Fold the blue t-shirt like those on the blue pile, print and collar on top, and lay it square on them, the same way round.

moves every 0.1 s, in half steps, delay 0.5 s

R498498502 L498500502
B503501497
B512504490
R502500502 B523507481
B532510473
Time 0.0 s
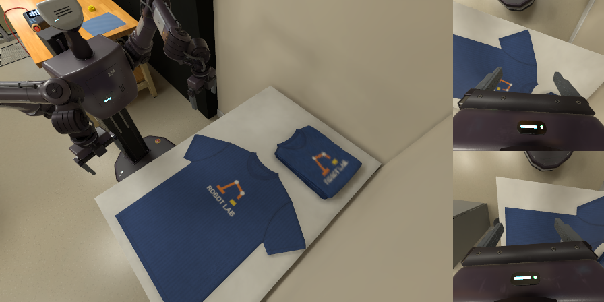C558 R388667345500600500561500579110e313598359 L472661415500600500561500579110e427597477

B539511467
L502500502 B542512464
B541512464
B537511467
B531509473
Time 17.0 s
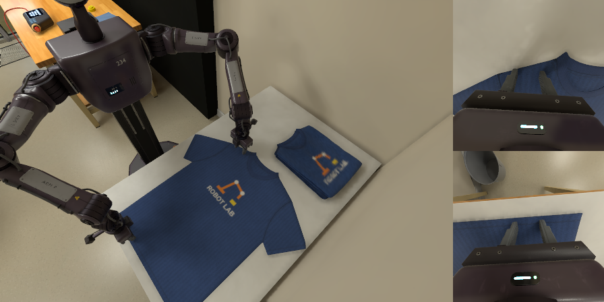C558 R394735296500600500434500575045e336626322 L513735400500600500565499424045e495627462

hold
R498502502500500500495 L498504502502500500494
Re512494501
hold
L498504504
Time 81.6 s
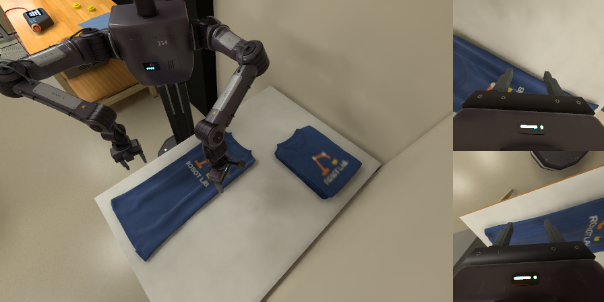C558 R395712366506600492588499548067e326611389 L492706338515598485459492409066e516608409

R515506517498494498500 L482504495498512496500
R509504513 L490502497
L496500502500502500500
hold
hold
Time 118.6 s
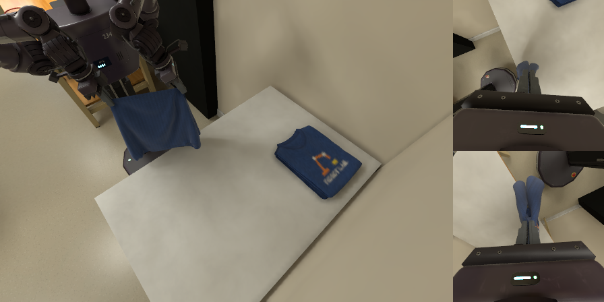C558 R389643391519598505473500596003e301573374 L453642409534594509527499404003e433558477

R492502501500480500500 L469502540500480502500
R496502500500482500500 L473502536502482502500
R498502500500484500500 L475502532502484500500e493494510
R498502502500486500500 L476504528500486500500e483490513
R496500504500488500500 L480502525500488500500e489494511
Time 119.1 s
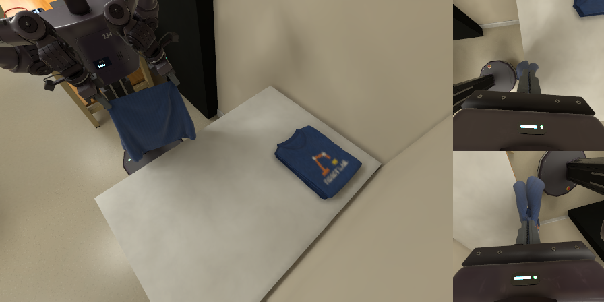C558 R386644389517598509451500587003e299574374 L445644422531594516548499413003e432555483

R496500504498490500500 L484500521500490502500e500498504
L491498511
R502500502500498500500 L498500506500498500500
hold
hold
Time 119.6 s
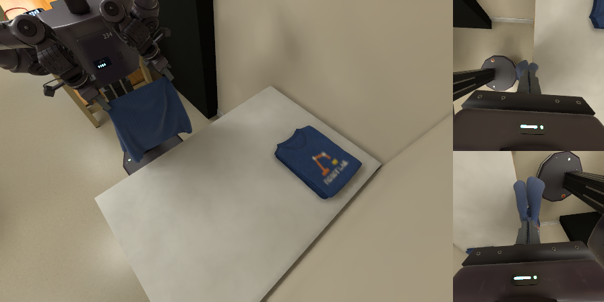C558 R385645389515598512438500578003e298575374 L437645430527594521562500422003e431554487

R498498504
hold
hold
hold
hold
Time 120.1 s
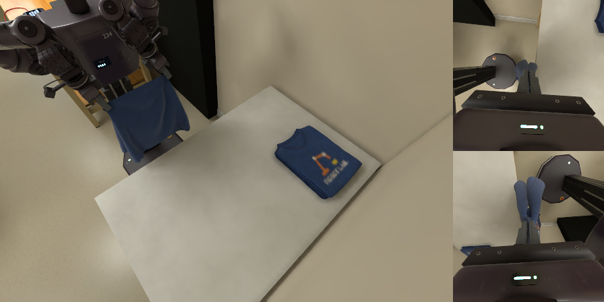C558 R385646389514598512434500575003e299575374 L435645433526594523566500425003e431553488

hold
hold
hold
hold
hold
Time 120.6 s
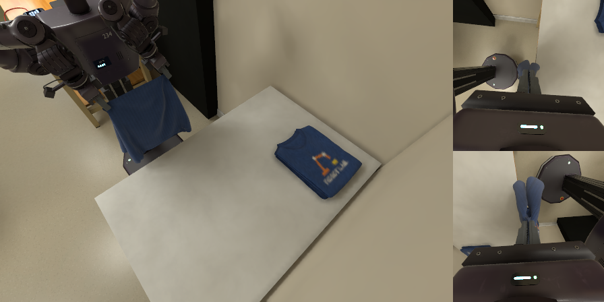C558 R385645389514598512434500575003e298575374 L435645433526594523566500425003e431553488

hold
hold
hold
hold
hold
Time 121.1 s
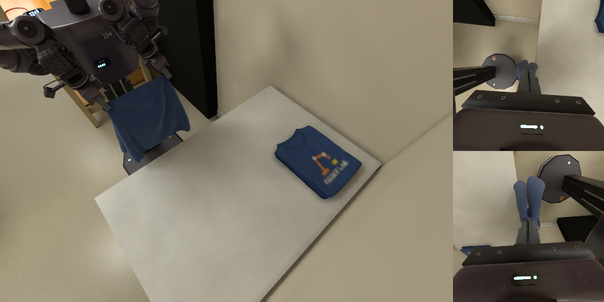C558 R385646389514598512434500575003e298575374 L435645433526594523566500425003e431553488

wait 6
R498506506 L498508506
R495514508 L495516508
R493520510 L493522508
R493524510 L493524508498500502500
R493528510 L493528510
R495528508 L495528510
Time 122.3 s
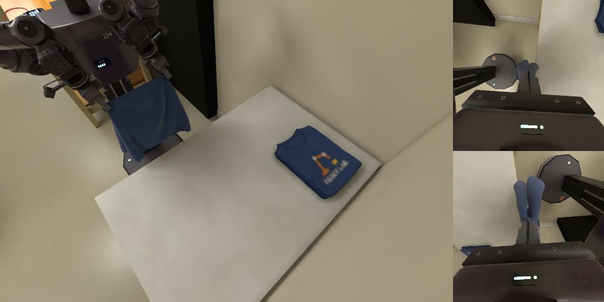C558 R385646389514598512434500575003e298575374 L435645433526594523566500425003e431553488

R497530508e502506494 L495532510
R495532508e504506494 L496534506
R496532506e507510492 L498534506
R500534502e509510491 L500534502498500502500
R502534498498500498500 L502536498496500502500
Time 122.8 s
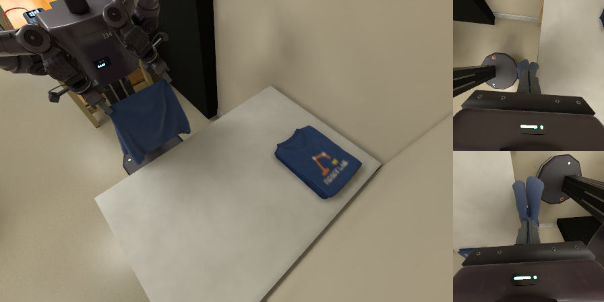C558 R383653391514598512434500575003e298577372 L434652434525594522566500425003e435556487

R506534496496500496500 L506534496494498500500
R511534489496500496500 L511534491494500498500
R515534483496500498500 L515536483494500498500
R522536478496500498500 L522536476494500500500e506514472
R526536472494500496500 L528536472494500500500
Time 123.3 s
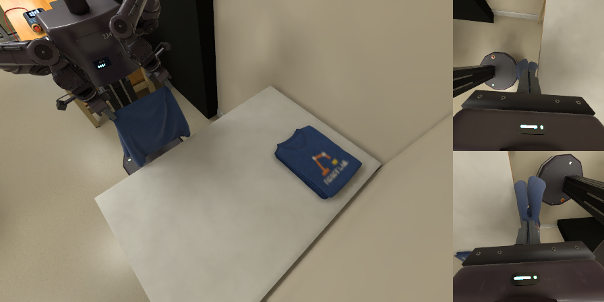C558 R383662391514598512434500575003e299580370 L433662435525595521566500424003e439559484

R533534464494498496500 L533536466492500497500
R535534461494498496500 L535534463492500497500e520534469
R537534459494500496500e534528481 L537534459492500497500e529542468
R542534455496500496500e536530481 L542536455492500497500e533548468
R544536451496500496500e541520487 L544536453e530550470
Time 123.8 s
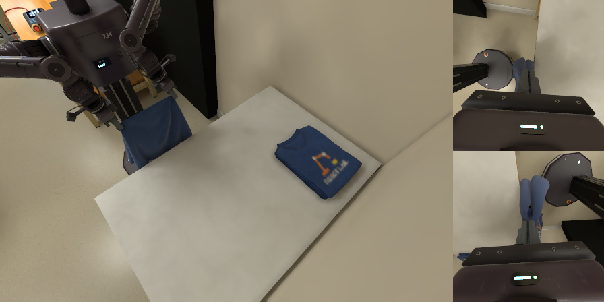C558 R387673386517598509435504576003e303583367 L438672430526595517566496425003e442563478

R544536451494500496500 L544536453494500500500e520546469
R544534453494500496500 L544534451492502497500e522548474
R542534453494500496500e537538485 L542534451490502497500e522552474
R540534455494500494500 L540536455492500497500e522554476
R537536457494500496500 L539536457492500497500e516550477
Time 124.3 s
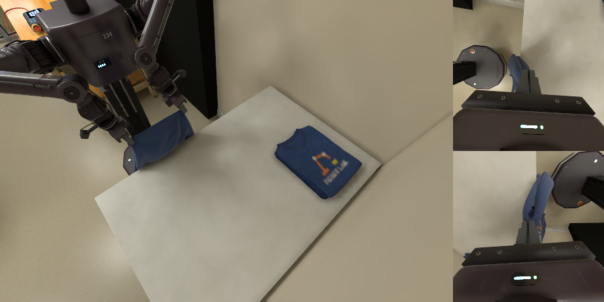C558 R397682375520598506434509575003e312588362 L447682419527596511566490425003e448573470

R535536461492500495500 L535536463492500497500e508542479
R533536464492500493500 L533536464490500495500e510546481
R531534464492500493500 L531536466490500495500e511550483
R529534466492500493500 L531536466490500495500e513552487
R529534468492500493500 L531534466490502495500e511552487
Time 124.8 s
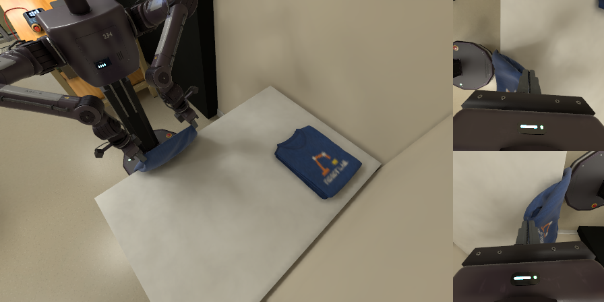C558 R410693360524597501435515574003e323596359 L460693404528596506565485426003e455586463

R531532466492500493500 L531534468492502495500
R529532468492500493500e526538498 L529534468492500495500
R527532468492500493500e520548496 L527532468490500495500e499542488
R526530470492500493500 L524528470490502495500e503546490
R526530472494500494500 L524528472492502497500e501552488
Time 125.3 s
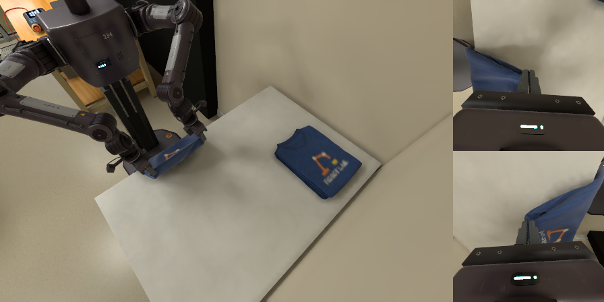C558 R419704350529596496436523573003e331602359 L470704393532595498564477427003e458599458

R524528472494500494500 L526530474492500497500e499552490
R524526474492500495500 L524530476492500495500e497548492
R522524476492500495500 L522526476492500495500e495546490
R520524475494500494500 L522524478492500495500
R518524477494500496500 L520524479492502495500
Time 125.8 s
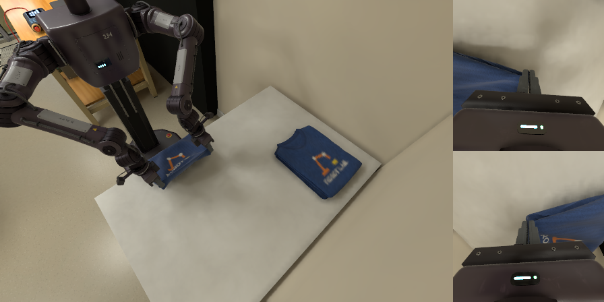C558 R427713340534594490437530571003e337611358 L477713384535593491562470428003e458610455

R518520479494500496500 L518520479494502498500
R516520481494502496500 L518518481494500498500
R515518483494502496500 L515518483494500498500
R515516485494500496500 L513516487494500496500
R513512487 L511514489494500498500
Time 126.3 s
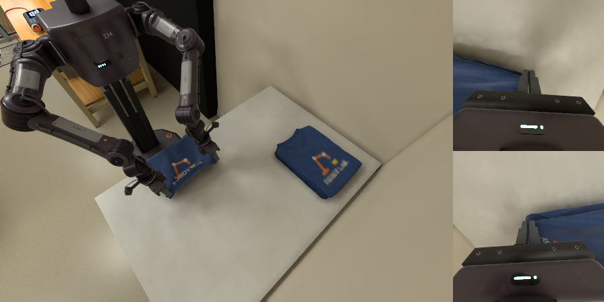C558 R434722333538592486438536570003e343618360 L484721377538591486561464430002e458621453

R509512491496500498500e513530509 L511510489496500498500e487530491
R507508490496500498500e510530507 L509510493496500498500e489530491
R502506494 L504506498e492520495
hold
hold
